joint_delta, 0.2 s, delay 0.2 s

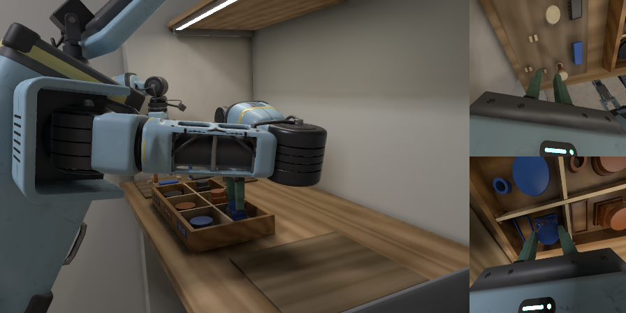R joints 112 38 -81 117 85 -97 -88, 446 -143 66, 0 -1 -100, 24 97 -1, 40. L joints 139 63 -99 105 -80 95 2, 491 353 154, 0 0 -100, -64 -77 0, 24. Torso joints 350. Base. Camera -85 -843 358, 59 78 -19, 79 -61 -4

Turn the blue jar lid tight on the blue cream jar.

R497500504500499497570495 B500500500
